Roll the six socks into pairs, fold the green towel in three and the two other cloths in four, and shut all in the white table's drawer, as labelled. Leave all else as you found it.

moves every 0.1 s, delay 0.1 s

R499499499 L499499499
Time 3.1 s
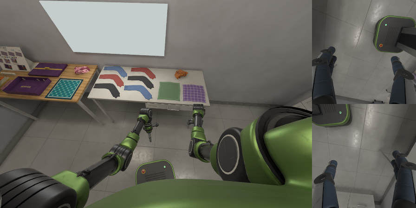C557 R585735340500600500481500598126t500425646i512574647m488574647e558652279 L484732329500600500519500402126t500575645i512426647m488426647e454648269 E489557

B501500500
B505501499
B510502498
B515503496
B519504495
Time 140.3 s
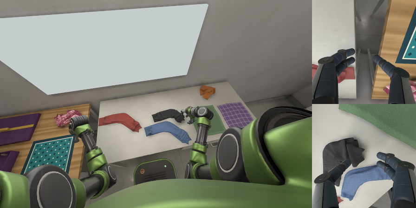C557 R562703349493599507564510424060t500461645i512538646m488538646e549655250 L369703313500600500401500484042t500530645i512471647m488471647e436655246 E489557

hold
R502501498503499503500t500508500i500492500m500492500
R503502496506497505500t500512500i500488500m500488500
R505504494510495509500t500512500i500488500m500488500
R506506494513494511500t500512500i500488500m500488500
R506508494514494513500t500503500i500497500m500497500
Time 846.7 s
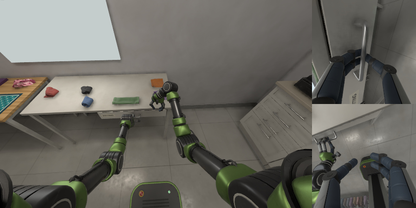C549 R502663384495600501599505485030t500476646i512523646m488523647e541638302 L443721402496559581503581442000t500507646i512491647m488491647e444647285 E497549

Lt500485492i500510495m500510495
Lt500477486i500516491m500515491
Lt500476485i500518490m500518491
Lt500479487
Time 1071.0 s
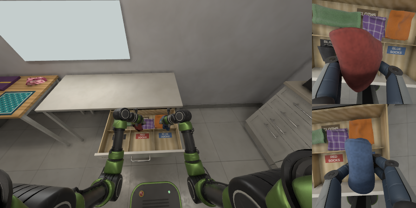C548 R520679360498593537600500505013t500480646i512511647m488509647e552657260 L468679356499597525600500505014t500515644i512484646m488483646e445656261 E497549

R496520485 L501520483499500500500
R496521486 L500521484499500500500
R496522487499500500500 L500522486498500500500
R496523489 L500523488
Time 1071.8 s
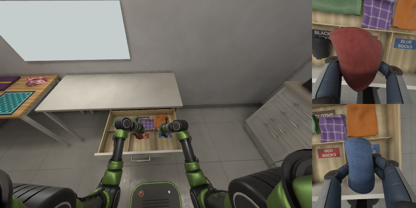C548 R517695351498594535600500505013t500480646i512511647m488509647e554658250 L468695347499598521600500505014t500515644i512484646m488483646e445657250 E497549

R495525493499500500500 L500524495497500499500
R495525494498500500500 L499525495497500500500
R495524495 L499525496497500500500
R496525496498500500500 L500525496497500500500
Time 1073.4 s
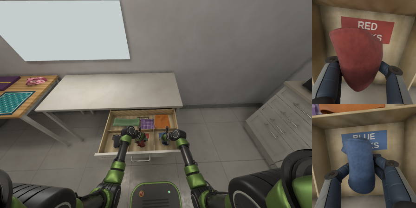C548 R521725348498596530600500505013t500480646i512511647m488509647e554658248 L469725344499600510600500505014t500515644i512484646m488483646e445657252 E497549

hold
R500500499
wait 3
R500500499t500505499i500496499m500496499 L500500500t500496499m500503499
R499501499t500494501i500509502m500509502 L501500500t500509503i500491503m500491503
Rt500473502i500531503m500529503 Lt500534505i500468504m500468504
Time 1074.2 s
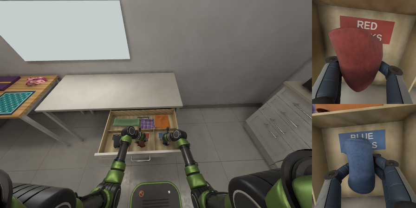C548 R522725348498595530600500505016t500479646i512513648m488510648e554658248 L469726344499600510600500505017t500517645i512483646m488482646e445657252 E497549

R499501500t500459500i500548500m500546501 L502500499t500546502i500455501m500455501
R499500500t500462498i500541498 Lt500540499i500462499m500459498
Rt500478497i500527496m500531497 Lt500527496i500473496m500464493
Rm500526493 Lm500481495
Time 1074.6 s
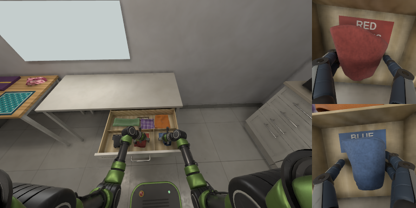C548 R522726348499596530600500505095t500440647i512555649m488550650e554658249 L470726344499600510600500505102t500560647i512442649m488440648e445657253 E497549

Rm500512496 L500500499m500495499
Rm500504498 Lm500503502
Rm500497501 Li500499500m500504502
Lm500503501
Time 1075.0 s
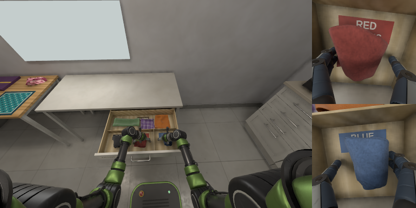C548 R522726348498596530600500505111t500436646i512563647m488565646e554658249 L470726344499600510600500505121t500569645i512432646m488430646e445657252 E497549

hold
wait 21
R504496499 L497495500
R507491499 L494491500
R508483499 L493483500
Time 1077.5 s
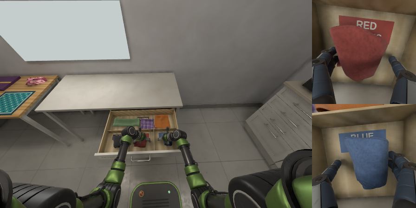C548 R522725348498596530600500505110t500436646i512563647m488563647e554658249 L469726344499600510600500505120t500569645i512432646m488432647e445657252 E497549

R506477499 L494477499
R504473499 L496473499
R503472499 L497471499
R503471499 L497471499
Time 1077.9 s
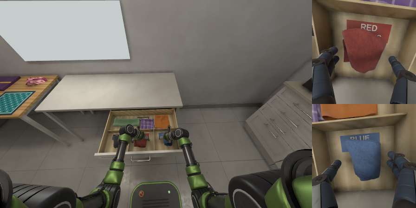C548 R524718348498595530600500505110t500436646i512563647m488563647e554658247 L467718344499599510600500505120t500569645i512432646m488432647e445657251 E497549

R503471499 L496471499500500500500
R504471499 L496471499501500500500
R504471499 L496471499
R505471498 L496471499502500500500
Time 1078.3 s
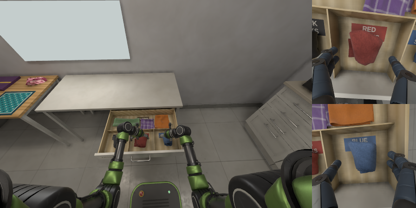C548 R525707348498595530600500505110t500436646i512563647m488563647e554658247 L466708344499599511600500505120t500569645i512432646m488432647e444657251 E497549

R505472498 L495471499503500500500
R505472497 L495472499504500500500
R505472497 L494472499504500500500
R505472497 L494471499504500500500
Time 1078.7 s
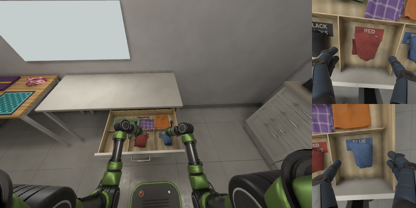C548 R527699348498595530600500505110t500436646i512563647m488563647e554658247 L465700344499599514600500505120t500569645i512432646m488432647e444657250 E497549

R506473497 L494472499504500500500
R505477498 L496477499504500501500
R504483498 L497483499
R502490499 L498490499
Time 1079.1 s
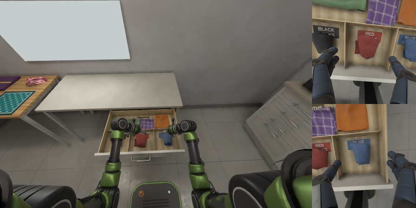C548 R529690347498595530600500505110t500436646i512563647m488563647e554658248 L463690344499598519600500505120t500569645i512432646m488432647e444657249 E497549

L499495500501500500500
hold
hold
hold
R497500495t500504500i500496500m500497500 L495498500501500500500
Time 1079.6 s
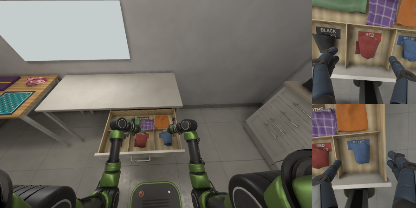C548 R529689347498596530600500505110t500436646i512563647m488563647e554658248 L463689344499598520600500505120t500569645i512432646m488432647e444657249 E497549

R494500491499500500500t500505500i500495500m500496500 L489496501502500500500
R489500485t500505500m500496500 L481494502503500500500
R486500482498500500500t500505500i500495500m500496500 L477493502504500500500
R484500479t500505500i500495500m500496500 L473492503504500500500
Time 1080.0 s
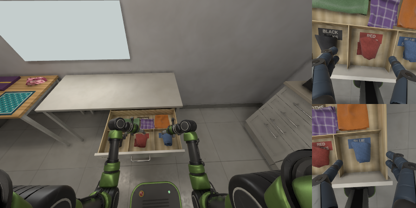C548 R527689344499596529600500505101t500441646i512558647m488559647e554658245 L459688345499598522600500505120t500569645i512432646m488432647e444657249 E497549

R483500478498500500500t500505500i500495500m500496500 L473492503505500500500
R483501477498500500500t500505500i500495500m500495500 L473492504505500501500
R482501477498500500500t500505500i500495500m500495500 L474492503504500501500
R483502477498500500500t500505500i500495500m500495500 L475492503504500501500
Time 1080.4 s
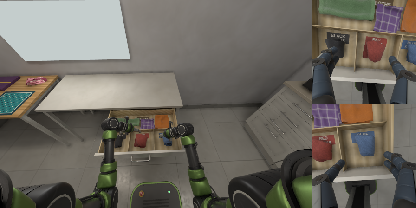C548 R521690337499596527600500505090t500447646i512553647m488554647e556657240 L450686346499596527600500505120t500569645i512432646m488432647e443657249 E497549

R483502477498500500500t500505500i500495500m500495500 L475492503504500500500
R483501477498500500500t500505500i500495500m500495500 L477493503504500500500
R483502476497500500500t500505500i500495500m500495500 L479493503504500501500
R483502476t500505500i500495500m500495500 L481494502503500501500
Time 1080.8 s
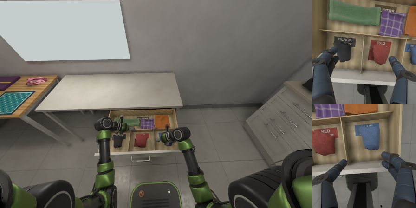C548 R516690331499597525600500505080t500452645i512548647m488549647e557657237 L443684347499595531600500505120t500569645i512432646m488432647e442657249 E497549

R483503476498500500500t500505500i500495500m500495500 L483494502503500501500
R483504476498500500500t500505500i500495500m500495500 L484495502
R483504476498500500500t500505500i500495500m500495500 L486495502502500500500
R484504476498500500500t500505500i500495500m500495500 L486495501502500500500
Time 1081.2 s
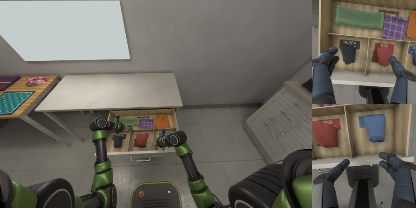C548 R510691323500598522600499505068t500457645i512542647m488544647e560657233 L437682349498594534600500505120t500569645i512432646m488432647e442657250 E497549

R484505477498500501500t500505500i500495500m500495500 L487496501503500500500
R484506477497500501500t500505500i500495500m500495500 L487496501
R485508476t500505500i500495500m500495500 L487495501503500500500
R486510477497500500500t500505500i500495500m500495500 L485495502
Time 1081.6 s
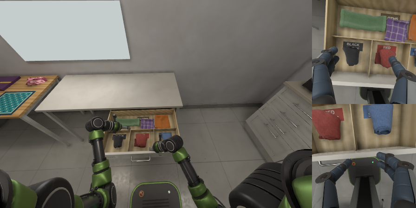C548 R504693314499598519600500504056t500464646i512536647m488538647e564656230 L432680350499593537600500504120t500569645i512432646m488432647e441657251 E497549

R488513478497500500500t500505500i500495500m500495500 L482494502503500501500
R492518482497500500500t500505500i500495500m500495500 L481494502503500501500
R496522487497500500500t500505500i500495500m500495500 L481494502503500501500
R499526492t500505500i500495500m500495500 L484495502503500500500
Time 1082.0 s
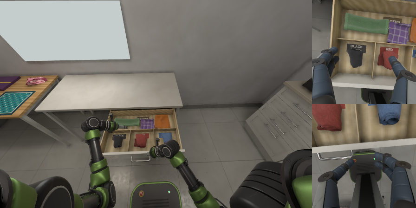C548 R501697308500599516600500504046t500469646i512531647m488533647e566655229 L426679350498592539600500504120t500569645i512432646m488432647e440657252 E497549

R500527496t500505500i500495500m500495500 L486495502
R500528500t500505500i500495500m500495500 L489496501502500500500
R500526503t500505500i500495500m500495500 L490496501
R500522505t500505500i500495500m500495500 L493497500502500500500
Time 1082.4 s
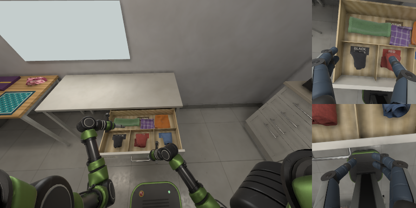C548 R500706306500599514600499504034t500475646i512525647m488527647e567655228 L421677351498591542600500504120t500569645i512432646m488432647e438657254 E497549

R500515505t500505500i500495500m500495500 L495498500
R500508503t500505500i500495500m500495500
Rt500505500i500495500m500495500
R501501500t500505500i500495500m500495500
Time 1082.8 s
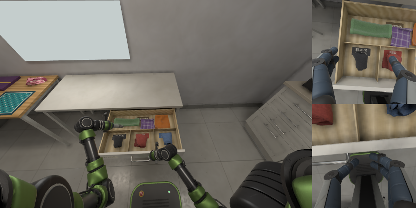C548 R500713308500599514600500504021t500481646i512519647m488521647e566655229 L419677352498590543600500504120t500569645i512432646m488432647e438657254 E497549

Rt500505500i500495500m500495500
Rt500505500i500495500m500495500
Rt500505500i500495500m500495500
Rt500505500i500495500m500495500
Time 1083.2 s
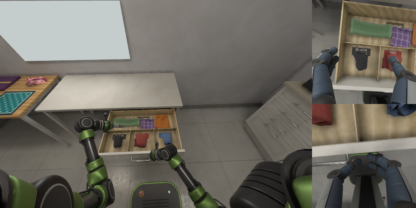C548 R500713308500599515600500504011t500487646i512514647m488516647e566655229 L419677352498590543600500504120t500569645i512432646m488432647e438657254 E497549

Rt500505500i500495500m500495500
Rt500505500i500495500m500495500
R500499500501500500500t500504500i500495500m500494500
R500499502i500495500m500494500
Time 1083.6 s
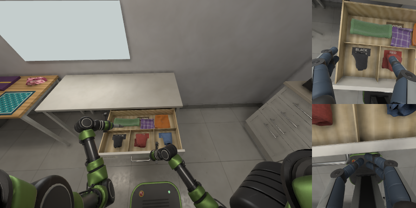C548 R500713308500599515600500504000t500492646i512509647m488510647e566655229 L419677352498590543600500504120t500569645i512432646m488432647e438657254 E497549

R500499504t500503499i500498499m500498499
R500500506501500500500t500509496i500493497m500494497
R500500507t500512494i500490496m500491496
R500500508502500500500t500516491i500487494m500487494
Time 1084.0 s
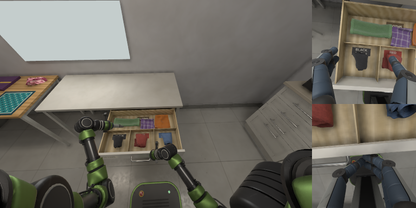C548 R500713310500599516600500504000t500497645i512505646m488505646e565656230 L419677352498590543600500504120t500569645i512432646m488432647e438657254 E497549

R500500510t500508496i500493497m500494497
R499500513503500501500t500501500i500498499m500499500
R499500516503500501500t500499500i500499499m500501500
R499500518504500501500i500499500 L500499500
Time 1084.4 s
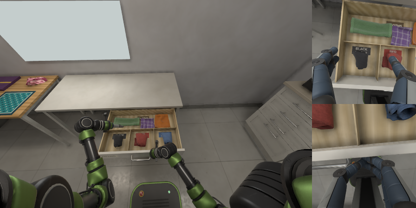C548 R500713313499598517600500504000t500497645i512504646m488505646e564656232 L419677352498590543600500504120t500569645i512432646m488432647e438657254 E497549

R499499520504500500500i500499500
R499499522505500500500m500499500
R499500524505500500500t500502500
R499500527505500500500
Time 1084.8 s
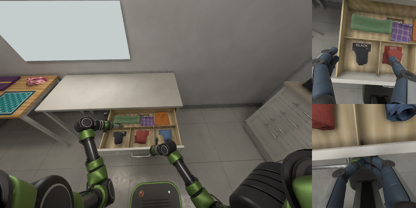C548 R500713320499598522600500504000t500496644i512504646m488505646e562657235 L419677352498590543600500504120t500569645i512432646m488432647e438657254 E497549

R499500528506500500500i500498499
R499500529506500500500
R499500529506500500500t500501499i500499499
R499499529506500501500
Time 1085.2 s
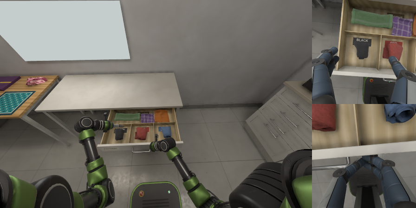C548 R499713327499596526600500504000t500496645i512504646m488505646e559657238 L419677352498590543600500504120t500569645i512432646m488432647e438657254 E497549

R499499530506500501500
R499499530506500501500t500502499
R499499530506500500500
R499499529506500500500
